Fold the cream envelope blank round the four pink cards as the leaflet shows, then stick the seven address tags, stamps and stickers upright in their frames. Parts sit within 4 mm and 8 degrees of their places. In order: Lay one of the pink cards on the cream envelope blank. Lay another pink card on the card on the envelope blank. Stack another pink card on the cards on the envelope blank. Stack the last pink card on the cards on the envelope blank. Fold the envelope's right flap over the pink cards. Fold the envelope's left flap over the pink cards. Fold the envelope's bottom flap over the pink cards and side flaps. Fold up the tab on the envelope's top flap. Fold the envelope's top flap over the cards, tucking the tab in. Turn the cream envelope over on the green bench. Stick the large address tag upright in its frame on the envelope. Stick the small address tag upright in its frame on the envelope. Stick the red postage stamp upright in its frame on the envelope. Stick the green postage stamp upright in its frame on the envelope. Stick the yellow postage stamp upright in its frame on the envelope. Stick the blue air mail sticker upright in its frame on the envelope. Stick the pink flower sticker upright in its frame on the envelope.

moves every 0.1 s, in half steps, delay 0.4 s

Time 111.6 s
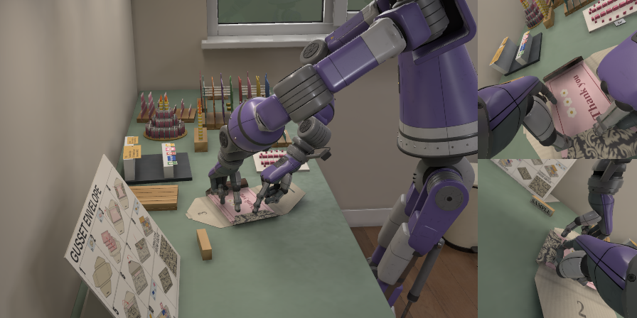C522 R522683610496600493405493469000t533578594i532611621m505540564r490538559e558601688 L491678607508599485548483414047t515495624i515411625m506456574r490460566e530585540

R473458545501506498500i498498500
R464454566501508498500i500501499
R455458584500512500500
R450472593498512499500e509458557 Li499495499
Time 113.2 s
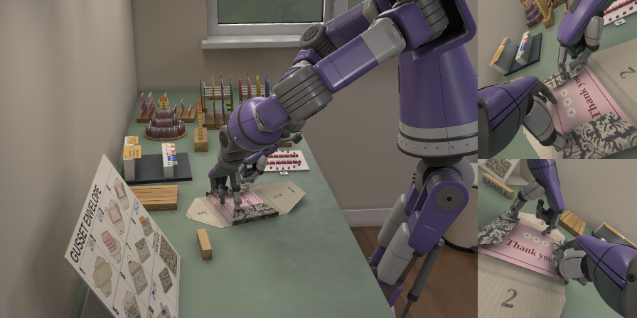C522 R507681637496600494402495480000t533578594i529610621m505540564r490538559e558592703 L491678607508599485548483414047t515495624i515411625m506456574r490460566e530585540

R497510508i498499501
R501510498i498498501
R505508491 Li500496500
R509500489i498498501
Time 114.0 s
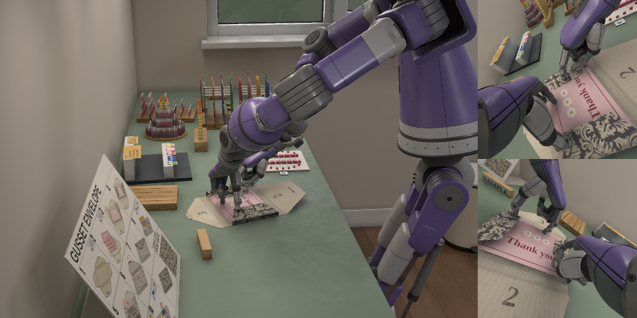C522 R507682636494600493402493481000t533578594i528612621m505540564r490538559e560595702 L491678607508599485548483414047t515495624i515411625m506456574r490460566e530585540

R595478544498474509500 L504516495503500502500
R610488548497472513500e581492581 L504516495505500504500
R608494544497474513500e585494569 L504516495505500504500
R606508537496476512500e594506555 L502516497506500502500
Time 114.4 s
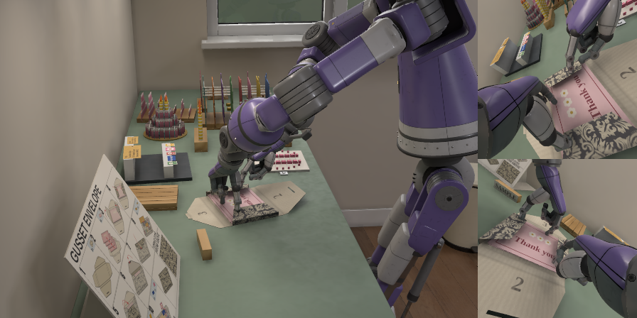C522 R514677638494600493404492474000t533578594i528608622m505540564r490538559e561591707 L491678607508599487548484414047t515495624i515411626m506456574r490460566e530585540

R602524529495480513500e598516541 L502516497506500502500
R585538521493484515500e582526521 L502516497503500502500
R563544514493488515500e565530505 L502514497502500501500i501494499
R535546507496492512500 L501514498500500500500
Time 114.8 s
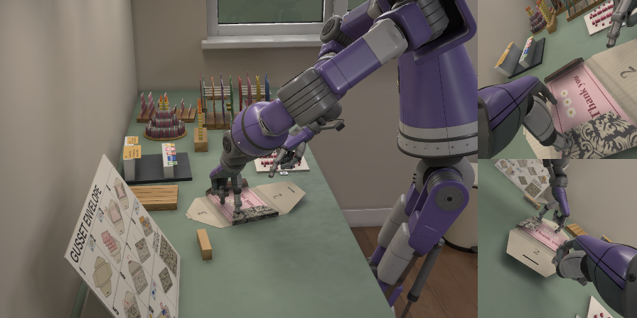C522 R536674648486599490412483457000t533578594i529610622m505540564r490538559e576589723 L491679607504600492549491413047t515495624i515411626m506456574r490460566e531586538

R512538501498496509500
R502524497499498504500 L502512497i500501500
R500510497 Li500502500
hold
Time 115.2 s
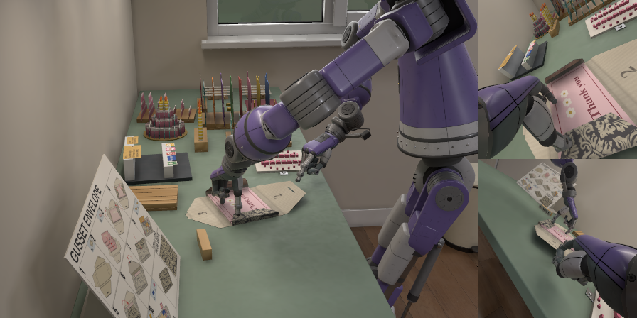C522 R552682651477596484419472449000t533578594i529610622m505540564r490538559e594594729 L491680607502600497549496413050t515496624i515408625m506456574r490460566e533587536

Lt500498501i500503501
Lt500497501i500504501
R494504498499500502500 L504514495i500504501
R491506495498500503500 L504518495i500505500
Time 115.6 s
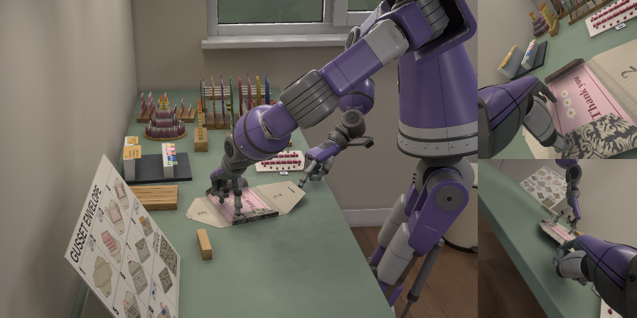C522 R552686651474595483421469448000t533578594i529610622m505540564r490538559e596597727 L491680607502600496549495413051t515497624i515407625m506456574r490460566e533587536

R485502493496500505500 Lt500496500
R481496492 L505520494t500495500i500505500
R482484494 Li500505501
R482470494 Lt500493500i500506501
R479458494
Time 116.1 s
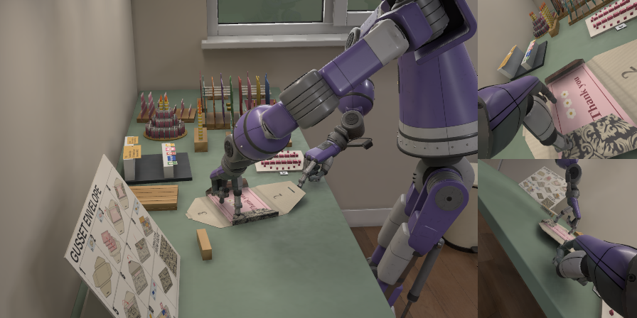C522 R551686651473595482421468448000t533578594i529610622m505540564r490538559e596598726 L491680607502600496549496413051t515498625i515408625m506456574r490460566e533587537

R473450489i500501499e479476511 Lt501492500
R460444484i500500499e465474506 Li501507501
R447446477e457476500 Lt501491501
R441468474i500501500e454490487
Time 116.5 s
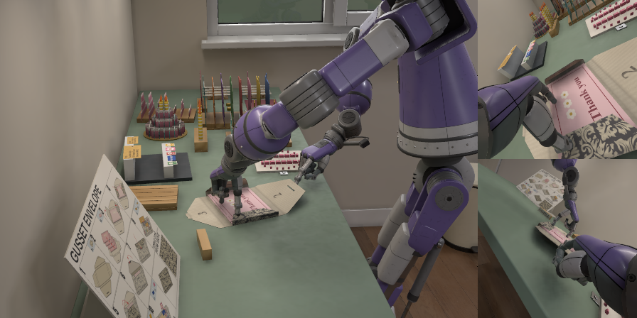C522 R548683649472594481421466448000t533578594i529610622m505540564r490538559e595597727 L491680607502600496549496413051t515498624i515409625m506456574r490460566e533587537

R446504478i500501500e460506476 Lt501491501i501508501
R455542483e473528466
R469568488i500501500e488542460 Lt501490500
R482578491e498548460 Li501509500
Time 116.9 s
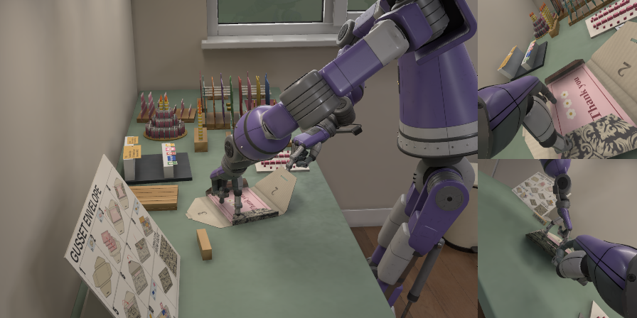C522 R540672646472594481421466448000t533578594i529609621m505540564r490538559e589592728 L491680607502600497549496413051t515498624i515409625m506456574r490460566e533587537

R483568492e500544464
R485546493i500502499e498530473 Lt500491501
R485524496e496516482 Li500506500
R487508497e495504491 Lt500497501
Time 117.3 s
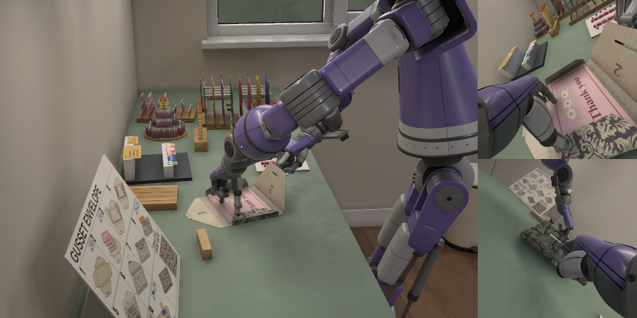C522 R531678642472594481421466448000t533578594i529609622m505540564r490538559e583597722 L491680607502600497549496413050t515497624i515409626m506456574r490460566e533587537

R488504496 Lt500500501
Lt500502500i500503501
R492502497i500505498 Lt500504500i500501501
R491500498 Lt500506499
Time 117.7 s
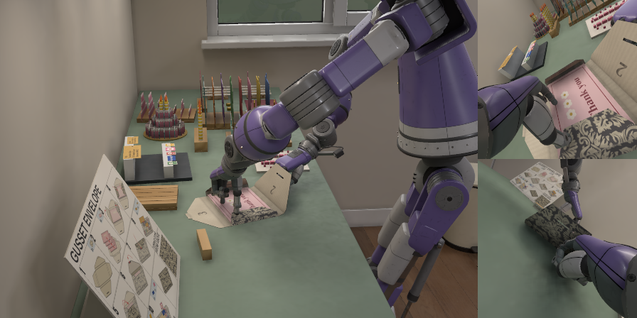C522 R528688641472594481422466448000t533578594i529609622m505540564r490538559e582603716 L491680607502600497549497413039t516489625i515414625m506456574r490460566e533587537

R490500497i500506498 Lt500507499i500499500
R490498497 Lt500507499i501499500
R490498497i500507497 Lt500506500i501498501
R490496497i500507497 Lt500505500i501498501
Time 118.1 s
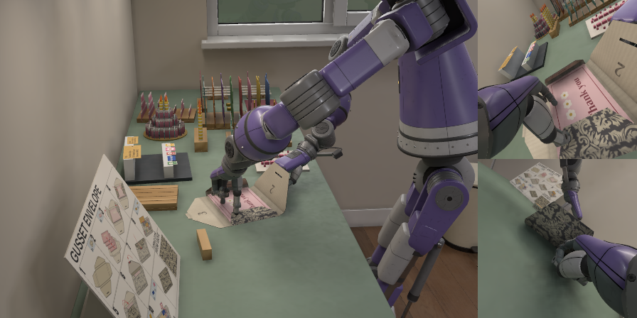C522 R527688640471594480422465448000t533578594i529607622m505540564r490538559e582603715 L491680608501600497549497413038t515489625i515415625m506456574r490460566e533588537

R490494497502500497500i500508497 Lt500505500i500497501
R490492497504500495500i500508497 L503520492
R490492497505502494500 Li500496500
R490492497506502492500 Li500495499
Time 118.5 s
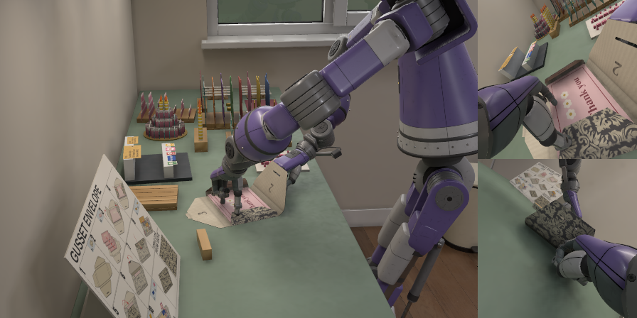C522 R527688640471594481422466448000t533578594i529607622m505540564r490538559e582603715 L491680607501600498549498413044t515494624i515414625m506456574r490460566e533588536

R490492497505500494500 Lt499502500
R490492497504500495500 Lt499502500i500494499
R491494498502500494500
Ri499508497 Lt500502499
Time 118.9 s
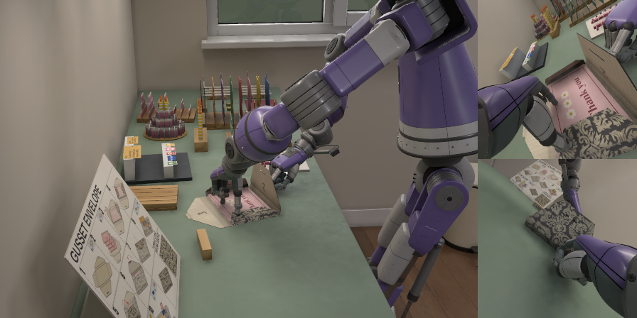C522 R525687640474595483421469448000t533578594i529610621m505540564r490538559e579601715 L491680607501600498549498413047t515497624i515414626m506456574r490460566e533587536

R494498498501502498500 Li500494499
Ri499509496 Li499493500
Lt501501500
hold
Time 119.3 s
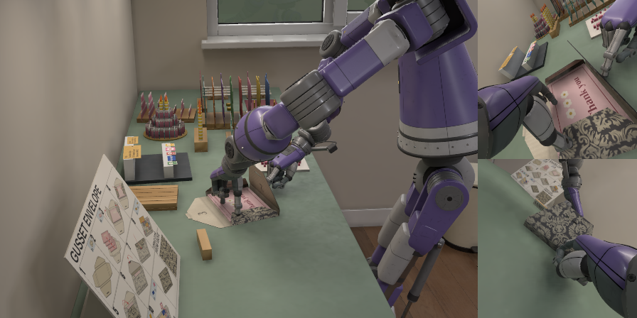C522 R525686639478596485420473446000t533578594i529608622m505540564r490538559e575599715 L491680607501600498549497413047t515496624i515413625m506456574r490460566e533587536

Ri500509496
Lt502502501i499493499
R493496499 Li500493499
R493492499502500497500
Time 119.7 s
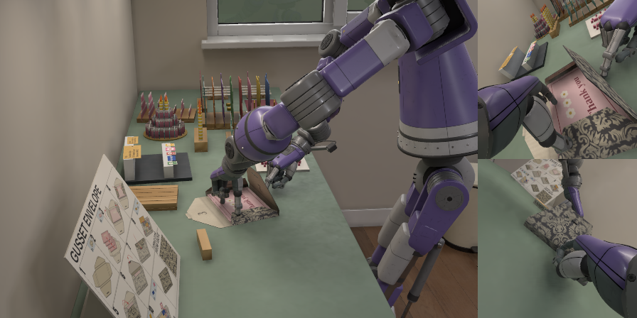C522 R525686639478597486420474447000t533578594i528609622m505540564r490538559e574598714 L491680607501600498549497413048t515496624i515412626m506456574r490460566e533587536

R494484498503500492500
R495476496505502491500
R495472494506504489500 Li501500500
R495472491508506486500 Li500503501
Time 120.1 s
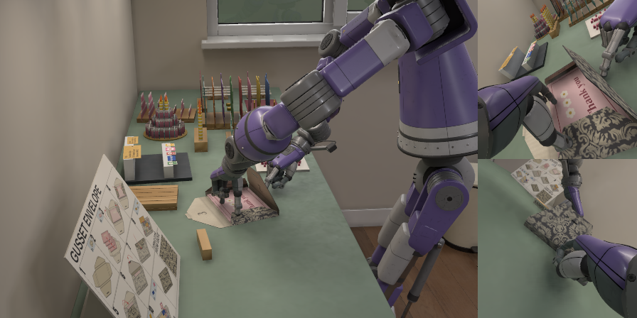C522 R525686639479597486419474447000t533578594i528609621m505540564r490538559e574598714 L491680607501600498549497413047t516495624i515411626m506456574r490460566e533587536

R493474489511508483500i501506498 Li500504501
R490472484512510481500i500502500e443454473 Lt501502499i501505501
R480476480512512481500i501503499e437454461 Li501506501
R473480473512514479500i500501499e437456448 Li501508501
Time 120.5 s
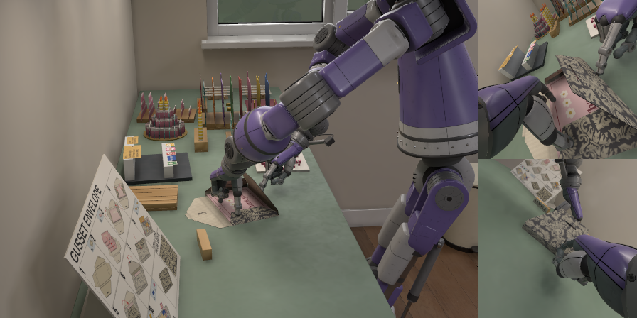C522 R524681639484598489418481447000t533578594i528614619m505540564r490538559e569593715 L491680607501600497549497413051t517496625i515404624m506456574r490460566e533588536

R468492470512516474500 Li501509501
R471502472514514473500i501500500 Lt500499500i502510501
R478514480513510477500 Li501510501
R490518490507504485500i501499500e483502466 Li501511501
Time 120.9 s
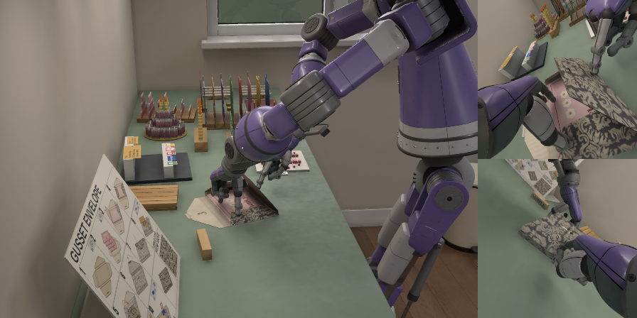C522 R523676636495600497413494452000t533578594i529613621m505540564r490538559e558585709 L491680607501600498549498413052t517497624i514405625m506456574r490460566e533588536

R498518496503500492500e500516490 Lt499498500i502512501
R501514498i500499500e507518501 Lt499497501i502513502
R502510501i500498501e506512502 Lt499496501i502514502
Lt499496501i502515501
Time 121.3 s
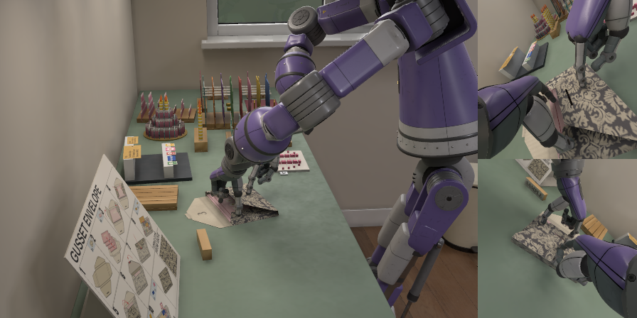C522 R518676631512599506409514461000t533578594i529615620m505540564r490538559e548578697 L491680607501600498549498413052t518498624i515406625m506456574r490460566e533588536

Ri500497501 Li502515501
Ri500496502 Lt499496500i502515500
L506516492t498501500i501508501
R503510502i500496502 L506510492t498509500i501499502
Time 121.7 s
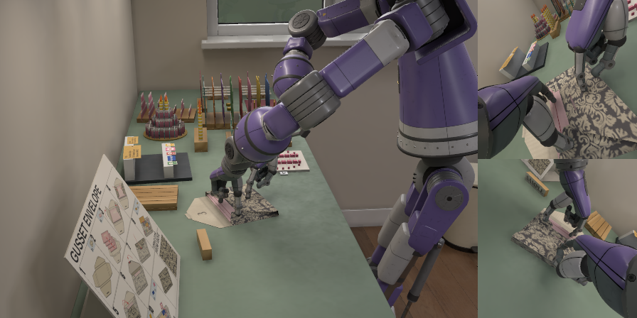C522 R517678631515599506409516461000t533578594i529614620m505540564r490538559e548581696 L491680608501600498549498413051t517498624i515407625m506456574r490460566e533588536

Ri500495502 L507500491t499516498i502494502
R503512502 L511492486495496496500t500514498i502489500
Ri501494502 L515486481497492498500i502486497
L519486472498488499500i499488497
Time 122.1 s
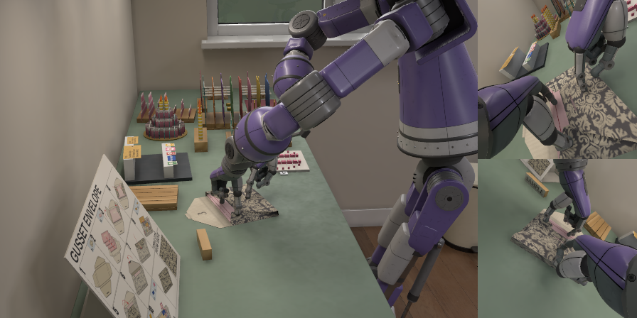C522 R517678630514599506409515461000t533578594i529613620m505540564r490538559e549581696 L491680607501600498549498413046t516495625i515414625m506456574r490460566e533588536

R506512502i500494502 L526492467500486500500
L530496462500484500500
Ri499494502 L530496462500484500500
Ri500493502 L528498464500486500500
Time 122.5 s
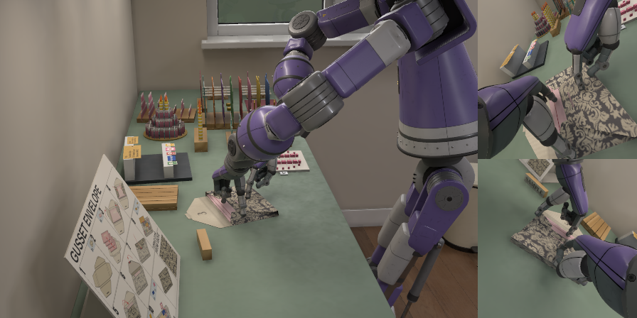C522 R517678630513599505409514461000t533578594i529612621m505540564r490538559e549582697 L493678605502600496552496414067t515511623i517402626m506456574r490460566e535587533

L525502468502488501500
Ri500493503 L519510472502492501500
L514516478502496501500
Ri499492503 L510520487502498501500
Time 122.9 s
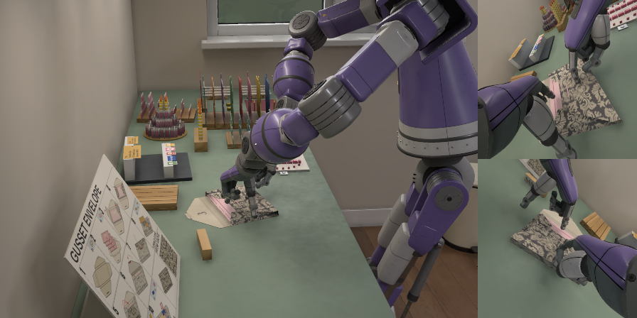C522 R517678630513599505409514461000t533578594i529611621m505540564r490538559e549582696 L499677597503600496561496421072t515512623i516395624m506456574r490460566e542588524

L505520494
L501518496502500501500
L501514496
Ri499492503 L503510492
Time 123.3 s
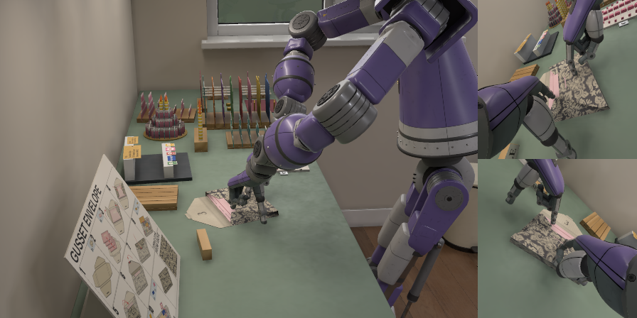C522 R517678630513599505409514461000t533578594i529611621m505540564r490538559e549582696 L503678591502600498566497425072t515512623i515395624m506456574r490460566e548588519

L504508488
Ri499491503 L505506487
L505506487i499503501
L504506488
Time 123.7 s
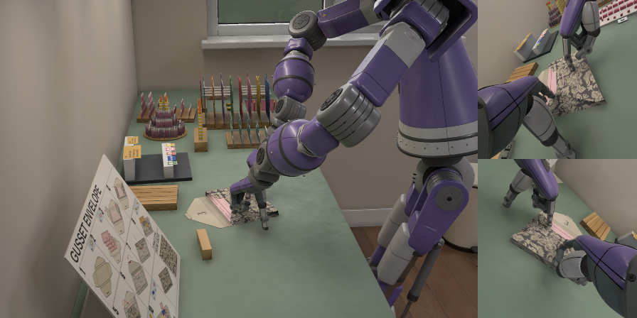C522 R517678630513599505409514461000t533578594i529611621m505540564r490538559e549582696 L504681590501600499566499425072t515512623i516394624m506456574r490460566e549590519

Li498505502
Ri499491503 L502504494i498506502
Li499507502
Ri499490503 Li499507502
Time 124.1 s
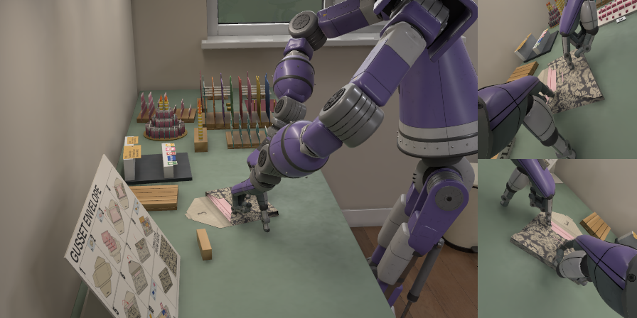C522 R517678630513599505409514461000t533578594i529611621m505540564r490538559e549582696 L505681589500600500566500425074t515512623i516391622m506456574r490460566e551590518

L501506496
Li500505502
hold
hold
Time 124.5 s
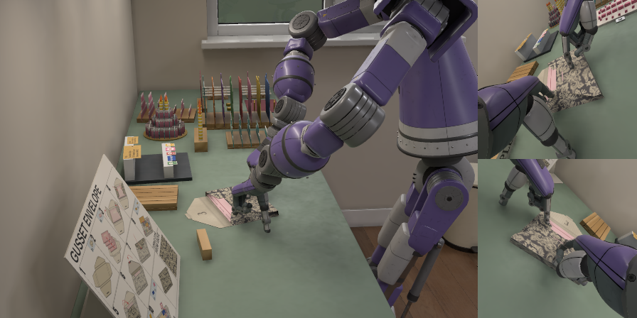C522 R517678630513599505409514461000t533578594i529611621m505540564r490538559e549582696 L505681588500600500566500425073t515512623i515392623m506456574r490460566e551589517

hold
hold
Ri500490503
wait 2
Ri499489503
Li501505501
L501506496
R508514503 L500502500
L499498504
R509516505 L496496512
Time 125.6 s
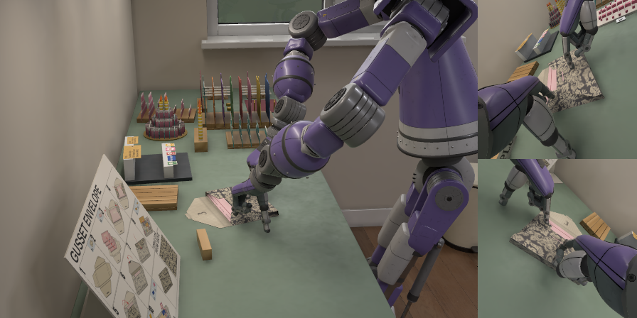C522 R517678630513599505409514461000t533578594i529610621m505540564r490538559e549582696 L505681588500600500566500425072t515512623i515394624m506456574r490460566e551589517

L493498515i500499500
L496504512497500498500i500496499
L500510503495500496500i500493498
L502512494497500495500i500494498
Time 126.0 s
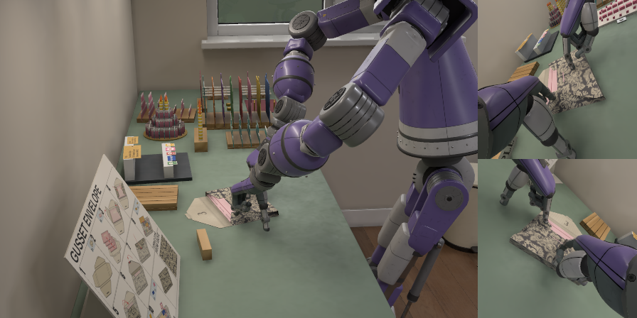C522 R516678630513599505409514461000t533578594i529610621m505540564r490538559e549582696 L504680589500600499566499425069t515512623i515400625m506456574r490460566e550589517

L506516489493500492500i501494497
Ri499489504 L507518485491500493500i501494498
L508520483491500493500
L509522482491500493500
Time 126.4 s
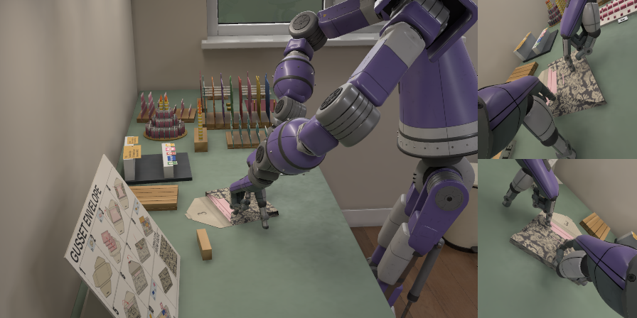C522 R517678630513599505409513461000t533578594i529610621m505540564r490538559e549582697 L504680590501600498566497425070t515512623i515399625m506456574r490460566e549590519

L506520482i500501500
L506520482491498493500i500505501
L506518482i499508502
Ri499488504 L505518484i498510503
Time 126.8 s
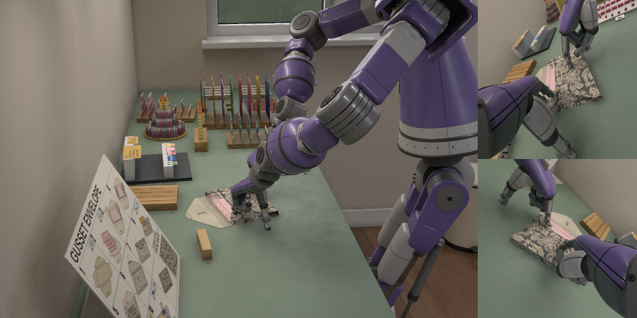C522 R517678630513599505409513461000t533578594i529611621m505540564r490538559e549582696 L505681588503600496566495425074t515512623i516389622m506456574r490460566e549589519

L505518484i498512504
Li498513504
Li498515505
Ri499489503 Li498516505
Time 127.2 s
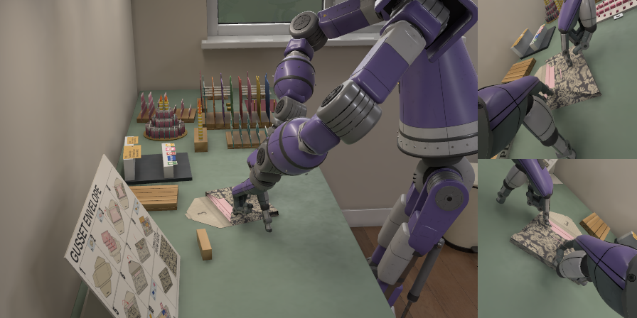C522 R517678630512599505409513461000t533578594i529611621m505540564r490538559e549582697 L506681587504600496565494425076t515512623i517386620m506456574r490460566e549588518

R508516503 Li497517505
Li497517505
Ri499488503 Li497518505
Li498518505
L506520482i498518505
Li498518505
Li498518505
Li498518505
Li498518505
Li498518505
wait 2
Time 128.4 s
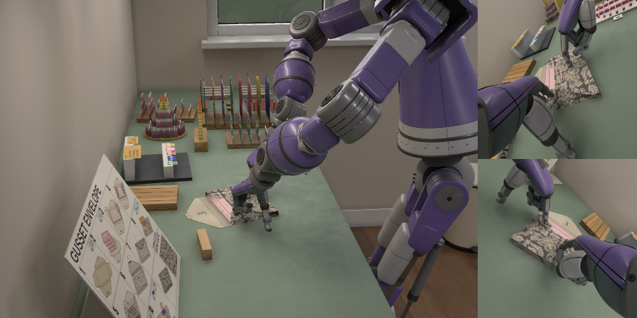C522 R517678630512599505409513461000t533578594i529610621m505540564r490538559e549582697 L506681587504600496565495424073t515512623i515391622m506456574r490460566e549588518

R508514503i498488504 L505520484492498494500
R506512502 L504516488494498495500i499518504
R506508502 L501512493495496496500
R506504502 L500508497497496498500i500515504
R509502505 L498506503498498499500
R515500507 L498504506500498500500i500507501
R524500511 L498504506500498500500i501502500
R532502515i499492502 L499504507i501497499
